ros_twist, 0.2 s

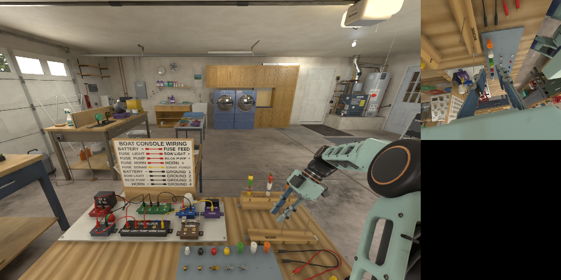R 472 -129 205, -9 54 -84, -99 -16 0, 30. Base. Camera 13 136 681, 94 1 -34, 1 -100 0

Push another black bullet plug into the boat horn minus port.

twist: {linear: {x: -0.049, y: -0.173, z: -0.129}, angular: {x: 0.50, y: 0.06, z: -0.54}}
gripper: {position: 0.030}
cmd_vel: {linear: {x: 0.000, y: 0.000}, angular: {z: 0.00}}
